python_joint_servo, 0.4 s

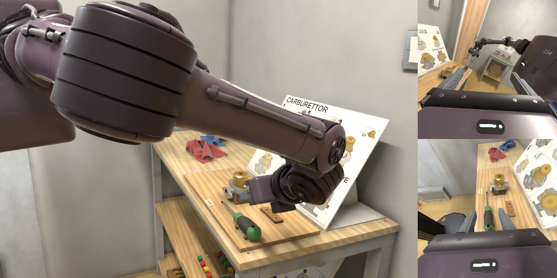R joints 113 93 -134 100 -40 47 -145, 427 -326 126, 24 82 -53, 96 -28 0, 50. L joints 14 68 -4 111 -63 63 -118, 391 176 327, -14 -99 -7, -94 11 33, 110. Torso joints 738. Base. Camera -20 -769 427, 56 78 -28, 81 -58 1
right.servo_j([1.971, 1.628, -2.343, 1.753, -0.697, 0.821, -2.537])
right.gripper.move(0.050)
left.servo_j([0.238, 1.194, -0.062, 1.941, -1.102, 1.101, -2.061])
left.gripper.move(0.110)
torso.move(0.738)
base.move(0.000, 0.000, 0.000)

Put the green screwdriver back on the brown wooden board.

finish()
